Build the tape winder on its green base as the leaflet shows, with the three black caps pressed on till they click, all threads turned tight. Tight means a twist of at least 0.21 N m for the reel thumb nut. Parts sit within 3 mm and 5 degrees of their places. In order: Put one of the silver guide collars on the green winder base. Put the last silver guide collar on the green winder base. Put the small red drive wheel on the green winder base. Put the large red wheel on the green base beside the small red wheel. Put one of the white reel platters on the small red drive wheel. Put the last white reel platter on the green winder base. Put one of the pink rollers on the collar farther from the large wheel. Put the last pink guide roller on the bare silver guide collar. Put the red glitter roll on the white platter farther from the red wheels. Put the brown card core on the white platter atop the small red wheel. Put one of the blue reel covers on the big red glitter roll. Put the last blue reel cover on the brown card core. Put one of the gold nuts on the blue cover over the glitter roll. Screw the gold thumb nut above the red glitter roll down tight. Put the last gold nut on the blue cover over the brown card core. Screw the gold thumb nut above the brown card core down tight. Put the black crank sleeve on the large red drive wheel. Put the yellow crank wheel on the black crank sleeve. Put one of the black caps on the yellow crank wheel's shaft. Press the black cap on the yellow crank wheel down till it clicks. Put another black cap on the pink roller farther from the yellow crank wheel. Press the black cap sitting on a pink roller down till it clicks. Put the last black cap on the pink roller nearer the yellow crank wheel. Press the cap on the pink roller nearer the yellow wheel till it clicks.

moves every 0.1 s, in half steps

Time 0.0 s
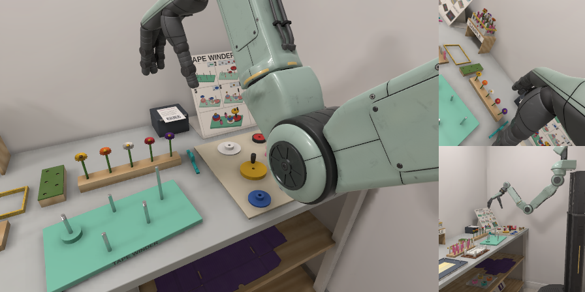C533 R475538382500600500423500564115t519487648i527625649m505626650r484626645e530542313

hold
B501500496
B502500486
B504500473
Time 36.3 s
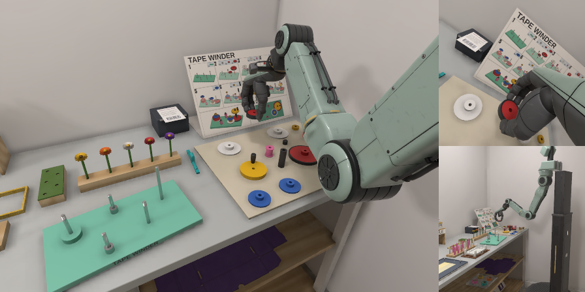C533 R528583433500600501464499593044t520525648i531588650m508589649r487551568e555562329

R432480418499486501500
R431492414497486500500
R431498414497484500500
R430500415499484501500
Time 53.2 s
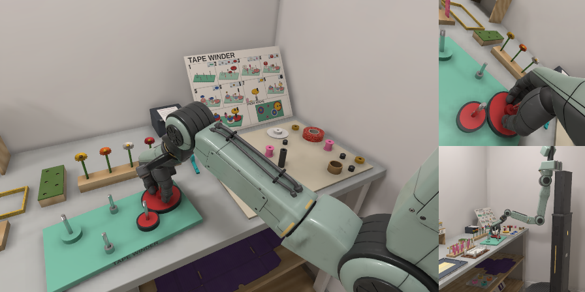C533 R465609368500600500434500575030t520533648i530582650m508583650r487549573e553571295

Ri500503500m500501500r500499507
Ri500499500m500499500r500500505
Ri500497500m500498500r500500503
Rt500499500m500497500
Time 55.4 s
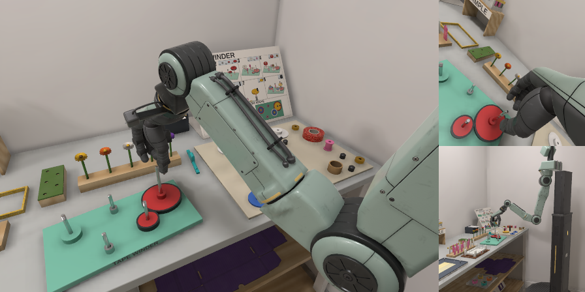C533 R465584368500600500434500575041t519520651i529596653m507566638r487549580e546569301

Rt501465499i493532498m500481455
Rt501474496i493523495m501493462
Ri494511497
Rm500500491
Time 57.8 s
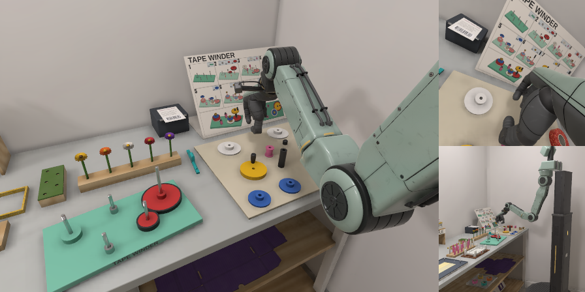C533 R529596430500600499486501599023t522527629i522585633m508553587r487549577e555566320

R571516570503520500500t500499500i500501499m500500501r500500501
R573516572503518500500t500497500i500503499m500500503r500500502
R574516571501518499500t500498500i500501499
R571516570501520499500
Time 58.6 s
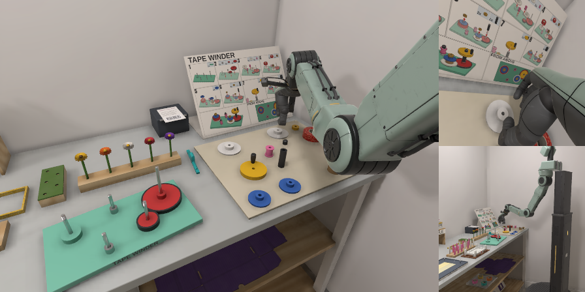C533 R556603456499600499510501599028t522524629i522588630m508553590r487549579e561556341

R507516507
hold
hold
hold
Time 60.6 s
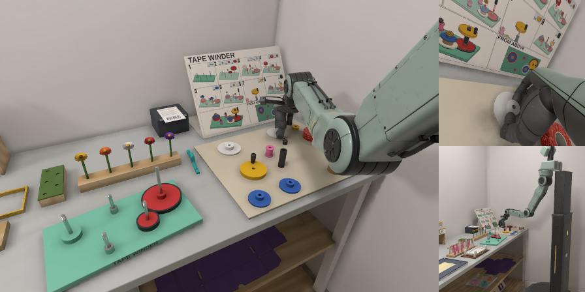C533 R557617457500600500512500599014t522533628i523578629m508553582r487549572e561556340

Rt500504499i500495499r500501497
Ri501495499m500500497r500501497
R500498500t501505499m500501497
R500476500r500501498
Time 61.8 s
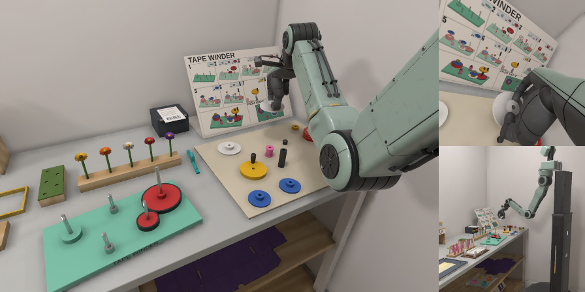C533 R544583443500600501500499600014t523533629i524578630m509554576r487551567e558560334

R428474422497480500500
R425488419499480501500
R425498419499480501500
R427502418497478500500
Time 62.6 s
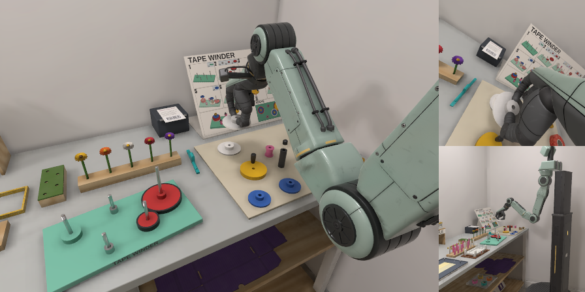C533 R512581407501600501470499595014t523533629i524578630m509554576r487551567e553568312

R427502418499480501500
R427502418497480500500
R425500419497478500500
R425502419499478501500
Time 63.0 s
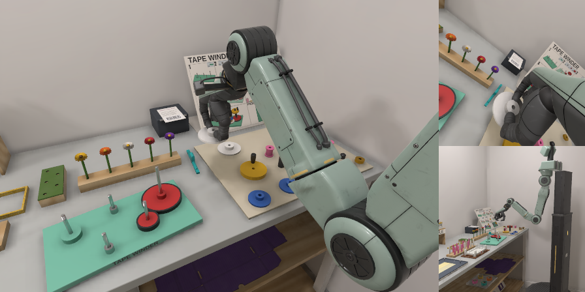C533 R496581390501600501456500590014t523533629i524578630m509554576r487551567e552570304

R427502418499480501500
R425500417499480501500
R425500419499480501500
R427502418499478501500
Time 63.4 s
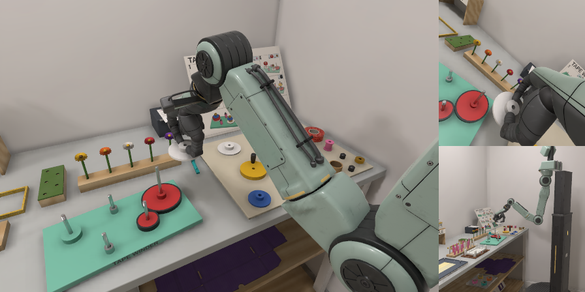C533 R482581374501600501445499583014t523533629i524578630m509554576r487551567e551570298

R427502418497478503500
R426508421497480503500
R429518424499482501500
R444542437499484501500
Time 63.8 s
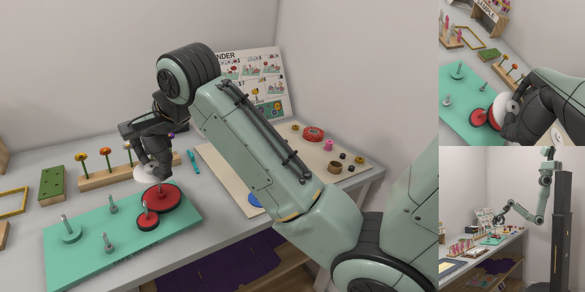C533 R466583357500600501433500574014t523533629i524578630m509554576r487551567e550570295

R461564457499488501500
R479562476499494501500
R492548491
R499526499
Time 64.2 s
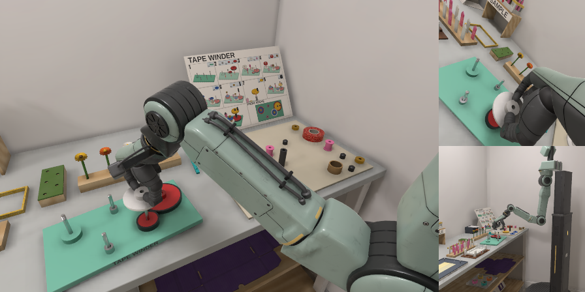C533 R461595351501600500429500570014t523533629i524578630m509554576r487551567e553571292

hold
hold
hold
R501502501
R501506501
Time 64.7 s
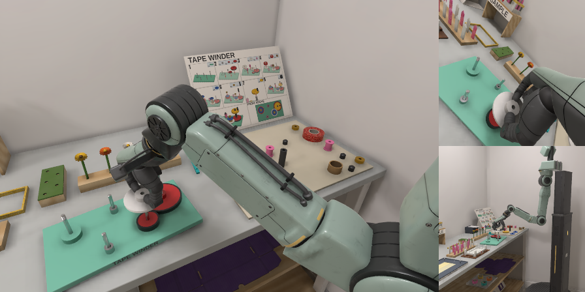C533 R461596351500600500429500570014t523533629i524578630m509554576r487551567e554571292

R500508500
R500508500
R500508500
R500508500
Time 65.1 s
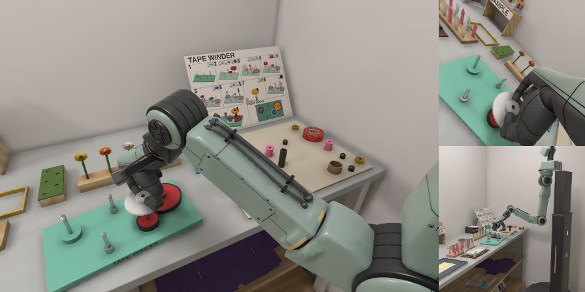C533 R461598351500600500429500570014t523533629i524578630m509554576r487551567e555571291

R500508500
R500510500
R500510500
R500508500
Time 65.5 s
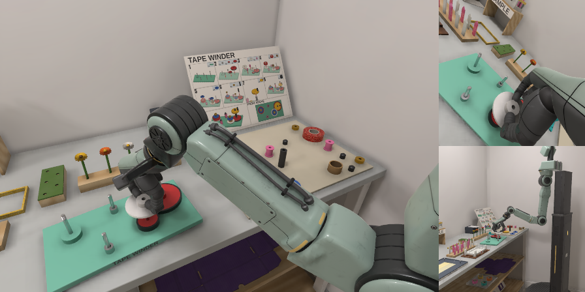C533 R461600351500600500429500570014t523533629i524578630m509554576r487551567e555571291

R500508500
R500510500
R500510500
R500510500
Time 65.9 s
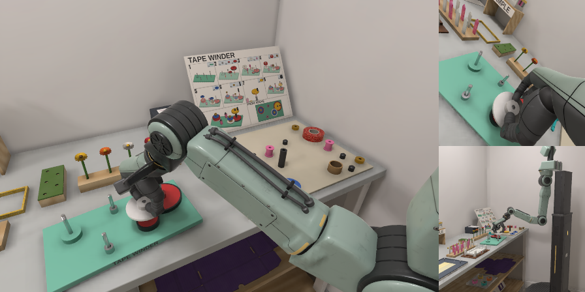C533 R461602351500600500429500570014t523533629i524578630m509554576r487551567e556571291

R500506500
hold
hold
R500520500
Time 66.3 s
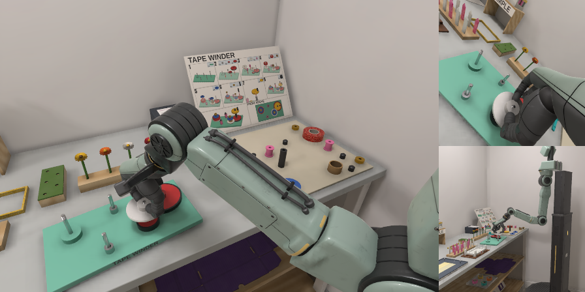C533 R461603351500600500429500570013t523533629i524578630m509554576r487551567e556571291

R500540500t500504499i500496499
R501544501t500501500i500499500
R501538501t500499500i500501500
R500522500
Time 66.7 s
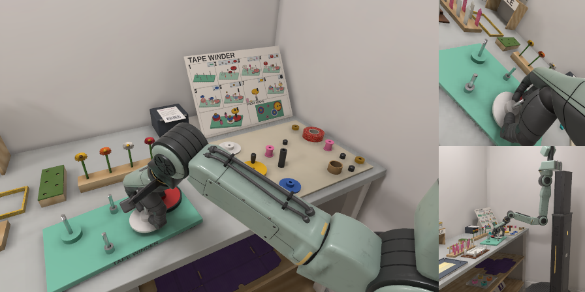C533 R461612351500600500429500570015t523532630i523579631m509554576r487551567e558571290

Rt500499499
Rt500499500i500501500
Rt500496500i500503500
Rt500493501i499508500m500499504r500499503
Rt500494500i499509500m500499508r500498507
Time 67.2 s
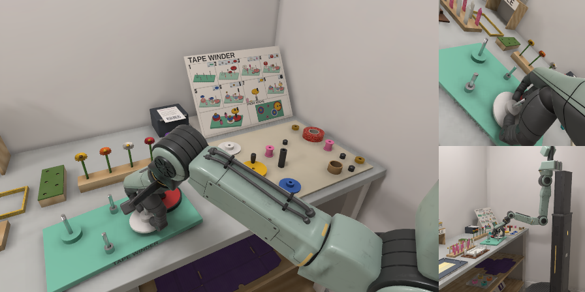C533 R461612351500600500429500570019t523529629i523581630m509554576r487551567e558571289

Ri499507500m500498509r500497508
Ri499504500m499500507r500499507
Rt500501500m499500505r500500505
Rm500501504r500500504
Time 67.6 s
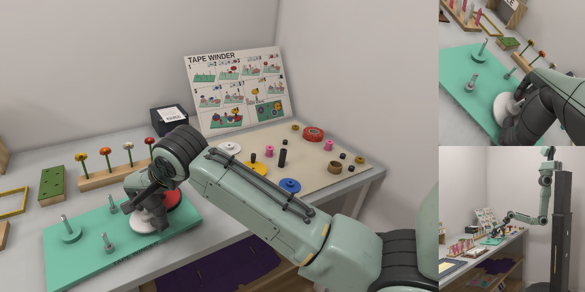C533 R461612351500600500429500570027t523525629i522589630m508552587r487548577e558571289

Rt500503499i500498500m500500501r500500501
Rt500505498i501495499m500500496r500500497
R500498500i501495499
R500478500t500504499i500496499m500500496r500500496
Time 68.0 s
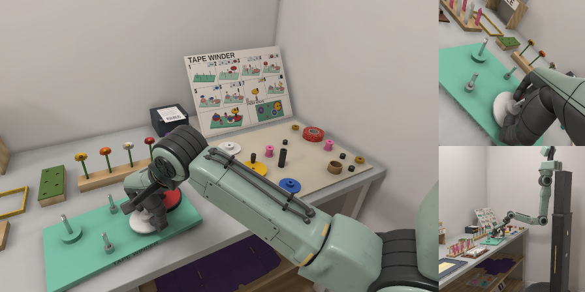C533 R461612351500600500429500570020t522529627i523585629m508552585r487549576e558571289

R500452500t500497501i500501501m500500504r500500503
R500424500
R501408504r500500504
R510406518499502499500
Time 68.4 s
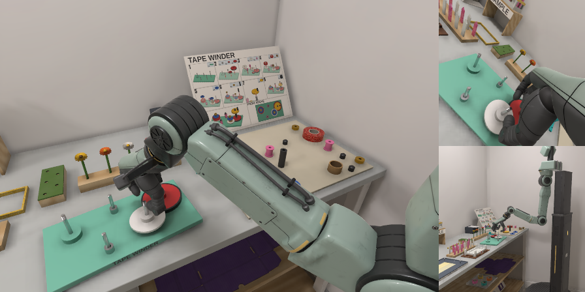C533 R461597351499600500429499570023t522527628i523586630m508552589r487548579e555571291

R522414537499504499500t499498500i499502500
R536442559499508499500t499497500i499503500
R548470578499510499500
R553488586500512500500
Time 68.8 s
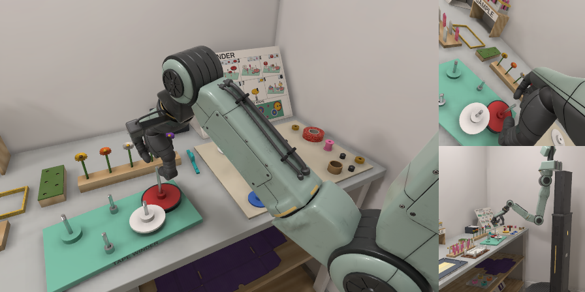C533 R468584363500600500433500574027t522524628i522588630m508552589r487548580e550570297

R555496588501512499500
R553500586501512499500
R553500586501512499500
R555500588501512499500
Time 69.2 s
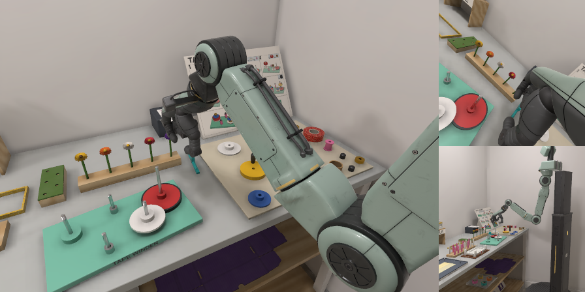C533 R480584382500600499440500580027t522524628i522589630m508552589r487548580e549569303

R555498588501512499500
R553500586501512499500
R553500586503512500500
R553500586503512500500
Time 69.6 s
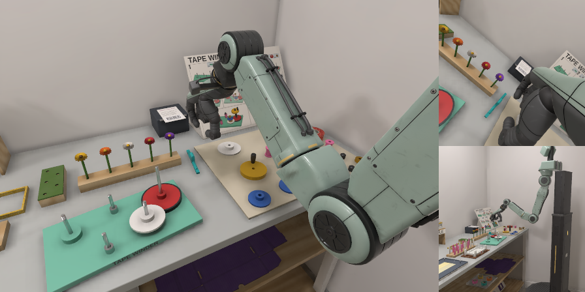C533 R492584402500600500447500585027t522524628i522589630m508552589r487548580e548567312

R553500586500512500500
R555502588500512500500
R555510585501512499500
R548532575501510499500
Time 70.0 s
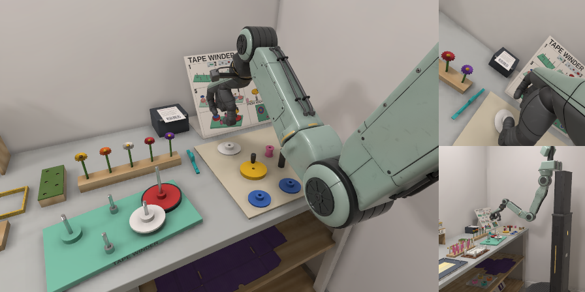C533 R504585421500600499455501589027t522524628i522589630m508552589r487548580e549564323

R539554564501510499500
R525572542
R513580521
R505568506503502500500
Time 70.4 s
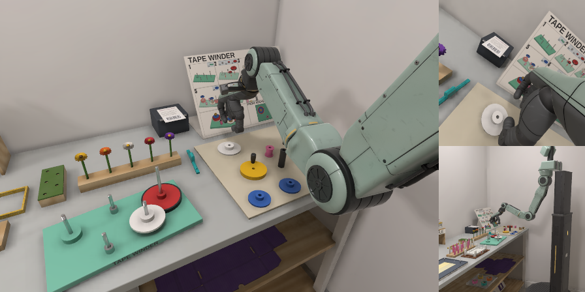C533 R510599431500600499459501591028t521524628i522589630m508552589r487548580e551563326

R500546500
R497524497
hold
hold
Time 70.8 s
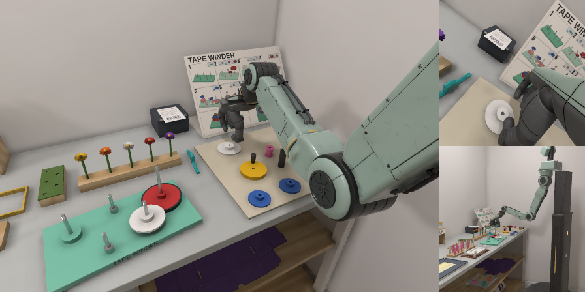C533 R511605431500600500459500591028t521524628i522589630m508552589r487548580e551564325

hold
R500514500
R500532500t500503500i500498500m500500499r500500499
R501544499t501501500i500499500m500500501r500500501
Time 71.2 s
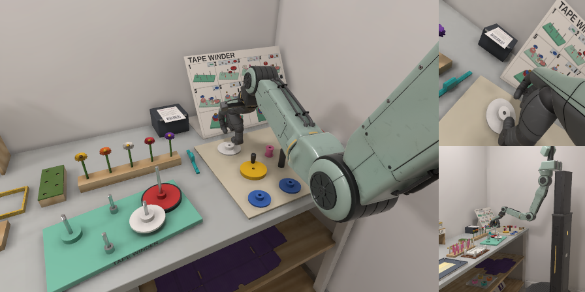C533 R510609431500600500459500591027t522524628i522588630m508552589r487548580e551564324

R500546500i500499500m500501500r500500499
R499538499t500503500i500497500m500500498r500500498
R500528497t500503500m501500500r499500500
R501516499t500501500i500500501m500500501r500500501
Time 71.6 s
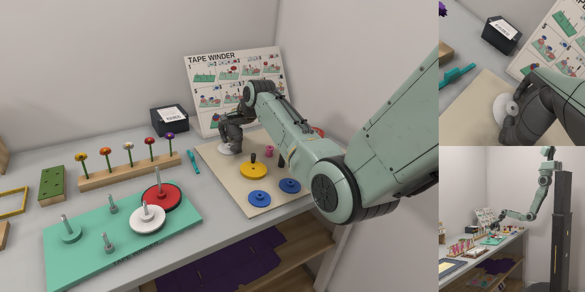C533 R510617431500600500459500591022t522527628i522585630m508553588r486548578e551564323

Rt500502500i500498500m499500500r500500501
Rt500504499i500496499m500500496r500500497
Rt500503499i500497499
Rt500504499i500496499m500500496r500500496
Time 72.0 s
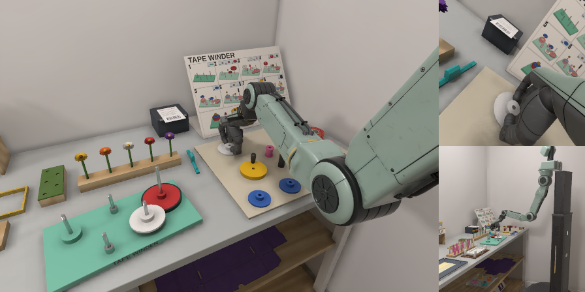C533 R511617431500600500459500591018t522530628i523582629m508553587r486548578e552564323

Ri500497500m500500496r500500497
Rt500503500m500500496r500500497
Rt500503500i500497500m500500496r500501497
Rt500504500m500500496r500501497
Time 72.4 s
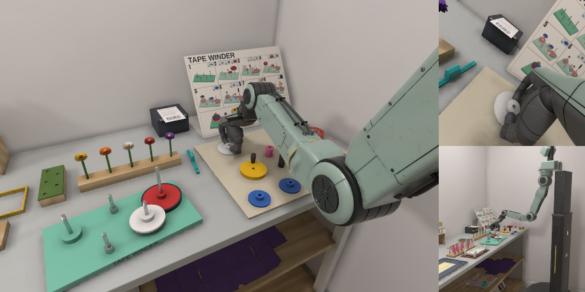C533 R511617431500600500459500591014t522533628i523580629m508553581r486549573e552564323

Ri500496499m500500496r500501497
Rt501504499r500501497
Ri501496499m500501498r500501497
R500496500m500501498r500501498
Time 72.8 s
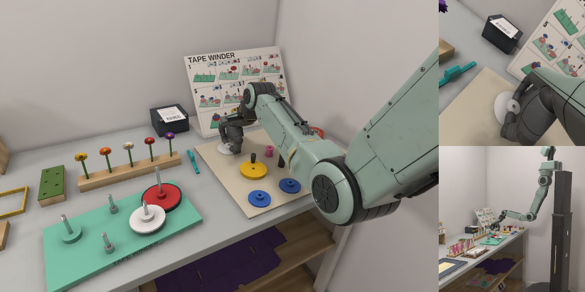C533 R511617431500600500459500591013t522534628i523579629m508553577r486550569e551564323

R500474500t500504499r500502498
R497446500i500495499r500501499
R490420492500498500500
R484404482500496500500
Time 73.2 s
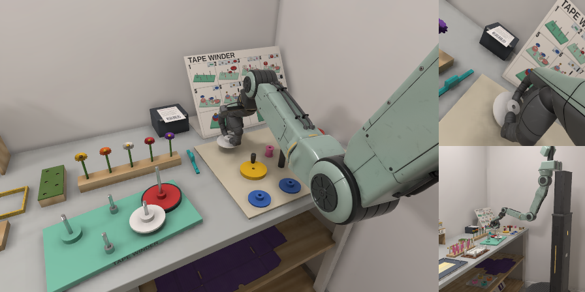C533 R510609431500600500459500591013t522534628i523579630m508554575r486552567e551564323

R470402470500494500500
R456412457499490499500
R441432443499488499500
R430454431497486500500
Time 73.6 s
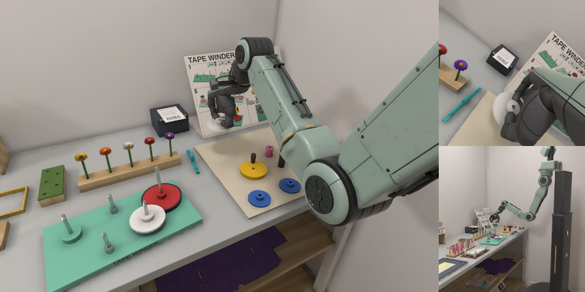C533 R501588421500600501453499588013t522534629i523579630m508554575r486552567e548564322

R425474425499484501500
R422488422499484501500
R422496422497484500500
R421500421499482499500
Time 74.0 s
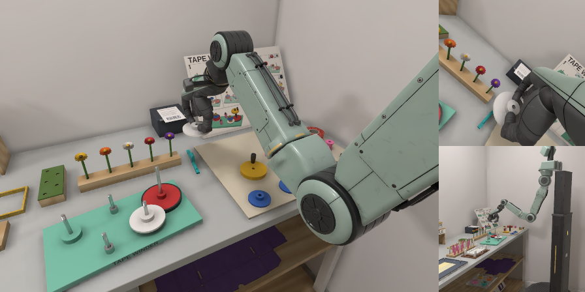C533 R486584407500600501445500583013t522534629i523579630m508554575r486552567e545566316

R421502421500482500500
R422500422499484501500
R422498422499484501500
R424500421499484501500
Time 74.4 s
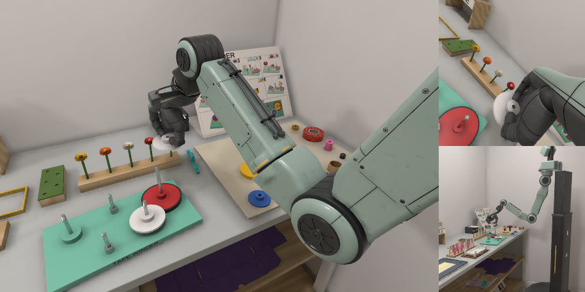C533 R467584387501600501433500574013t522534629i523579630m508554575r486552567e541566310

R424500421499484501500
R422500422499484501500
R422500422499484501500
R422500422499484501500
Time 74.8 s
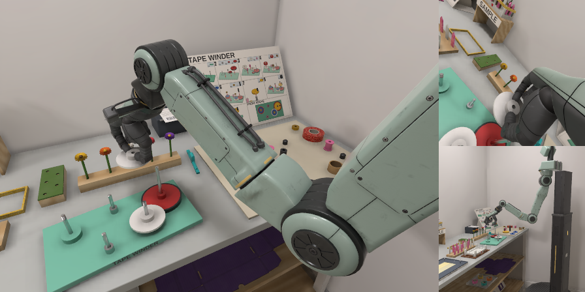C533 R450585370501600501425500566013t522534629i523579630m508554575r486552567e536566307

R423500424499484501500
R423498424499482501500
R422500422499482501500
R423504424499484501500
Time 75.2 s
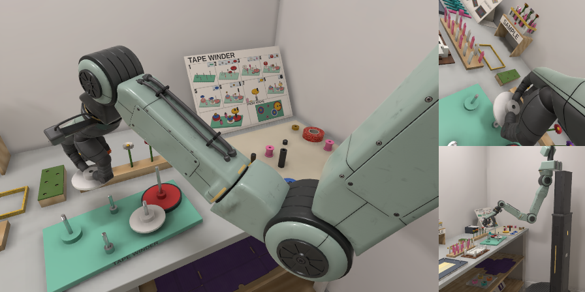C533 R433585353501600500417500556013t522534629i523579630m508554575r486552567e529564304

R436524434499488501500
R449546449500490503500
R472552472500494503500
R491544490
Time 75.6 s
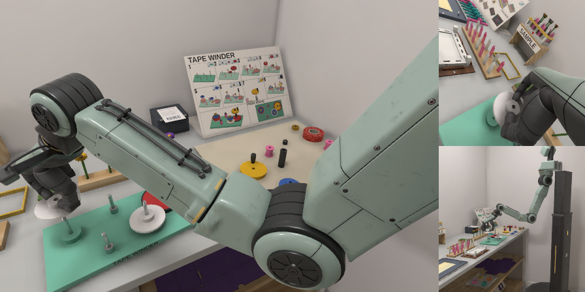C533 R422591342501600500413500549013t522534629i523579630m508554575r486552567e525564301

R500526500
hold
hold
hold
